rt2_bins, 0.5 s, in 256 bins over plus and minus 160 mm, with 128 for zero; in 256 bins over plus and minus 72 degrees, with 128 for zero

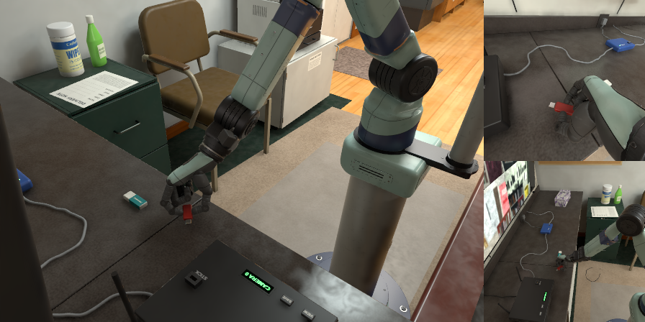R 221 555 28, -33 35 -87, 70 71 2, 8, tips 18 30 106, 18 61 108, 6 45 63, -10 42 56, -22 42 51. Camera -227 920 590, 51 -62 -59, -77 -64 0

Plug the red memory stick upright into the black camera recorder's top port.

0 89 159 189 147 109 131 255 128 128 128 128 128 128 128 128 128 128 128 128 128 128 128
